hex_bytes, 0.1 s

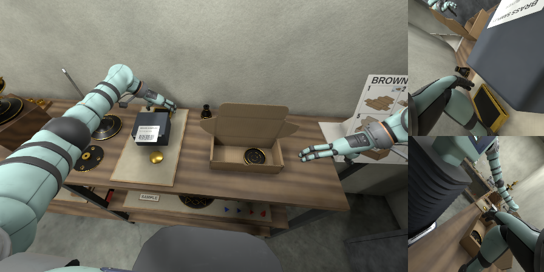R 329 436 227, -14 99 0, -99 -14 2, 81, tips 13 -31 89, 18 110 90, 3 111 91. L -187 541 535, 2 97 22, -100 0 9, 81, tips 13 17 99, 18 -95 101, 3 -96 102. Base. Head 6 50. Camera 577, -1 81 59, 100 1 0

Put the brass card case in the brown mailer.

8008008008008008000008008008008008008008008008007FF80383A800800800000800800800800800800800800800800800800800800
